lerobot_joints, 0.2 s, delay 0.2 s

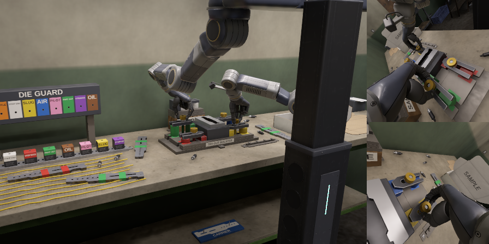R joints 6 23 -49 87 -20 -108 96, 456 -118 101, 0 0 -100, 49 -87 0, 22, tips 14 28 123, 24 66 125, 6 64 124, -10 43 56, -22 42 51. L joints 5 57 -19 30 51 -98 -108, 561 109 122, -1 0 -100, 41 91 0, 23, tips 16 -28 124, 23 -66 126, 6 -65 125, -10 -42 56, -22 -41 51. Torso joints 743. Base. Camera -778 804 518, 85 -45 -27, -46 -89 1
{"right_j1.pos": 5.7, "right_j2.pos": 22.9, "right_j3.pos": -49.3, "right_j4.pos": 86.6, "right_j5.pos": -20.1, "right_j6.pos": -108.4, "right_j7.pos": 95.9, "right_grip.pos": 23, "right_thumb_x.pos": 14.1, "right_thumb_y.pos": 28.1, "right_thumb_z.pos": 123.5, "right_index_x.pos": 24.1, "right_index_y.pos": 65.9, "right_index_z.pos": 125.3, "right_middle_x.pos": 5.6, "right_middle_y.pos": 63.8, "right_middle_z.pos": 124.4, "right_ring_x.pos": -10.1, "right_ring_y.pos": 43.2, "right_ring_z.pos": 55.7, "right_little_x.pos": -22.0, "right_little_y.pos": 41.9, "right_little_z.pos": 50.6, "left_j1.pos": 4.6, "left_j2.pos": 57.1, "left_j3.pos": -18.6, "left_j4.pos": 29.6, "left_j5.pos": 50.6, "left_j6.pos": -98.2, "left_j7.pos": -108.4, "left_grip.pos": 24, "left_thumb_x.pos": 15.7, "left_thumb_y.pos": -27.7, "left_thumb_z.pos": 124.1, "left_index_x.pos": 23.1, "left_index_y.pos": -66.3, "left_index_z.pos": 125.5, "left_middle_x.pos": 5.6, "left_middle_y.pos": -64.6, "left_middle_z.pos": 124.9, "left_ring_x.pos": -10.3, "left_ring_y.pos": -42.0, "left_ring_z.pos": 56.3, "left_little_x.pos": -21.8, "left_little_y.pos": -41.2, "left_little_z.pos": 51.1, "t1.pos": 742.8, "forward.pos": 0.0, "left.pos": 0.0, "turn_left.pos": 0.0}

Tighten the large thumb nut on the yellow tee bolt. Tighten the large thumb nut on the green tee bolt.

{"right_j1.pos": 5.1, "right_j2.pos": 23.4, "right_j3.pos": -49.1, "right_j4.pos": 86.3, "right_j5.pos": -19.7, "right_j6.pos": -108.7, "right_j7.pos": 96.1, "right_grip.pos": 7, "right_thumb_x.pos": 19.2, "right_thumb_y.pos": 44.4, "right_thumb_z.pos": 118.5, "right_index_x.pos": 22.3, "right_index_y.pos": 54.9, "right_index_z.pos": 122.2, "right_middle_x.pos": 5.6, "right_middle_y.pos": 58.1, "right_middle_z.pos": 122.3, "right_ring_x.pos": -10.2, "right_ring_y.pos": 43.4, "right_ring_z.pos": 55.6, "right_little_x.pos": -21.6, "right_little_y.pos": 41.9, "right_little_z.pos": 50.5, "left_j1.pos": 4.6, "left_j2.pos": 56.9, "left_j3.pos": -18.6, "left_j4.pos": 30.3, "left_j5.pos": 50.6, "left_j6.pos": -98.4, "left_j7.pos": -108.0, "left_grip.pos": 9, "left_thumb_x.pos": 16.1, "left_thumb_y.pos": -45.3, "left_thumb_z.pos": 119.0, "left_index_x.pos": 21.9, "left_index_y.pos": -56.0, "left_index_z.pos": 122.9, "left_middle_x.pos": 6.3, "left_middle_y.pos": -56.6, "left_middle_z.pos": 122.1, "left_ring_x.pos": -10.5, "left_ring_y.pos": -42.3, "left_ring_z.pos": 56.0, "left_little_x.pos": -21.2, "left_little_y.pos": -40.4, "left_little_z.pos": 51.7, "t1.pos": 742.9, "forward.pos": 0.1, "left.pos": 0.0, "turn_left.pos": 0.0}
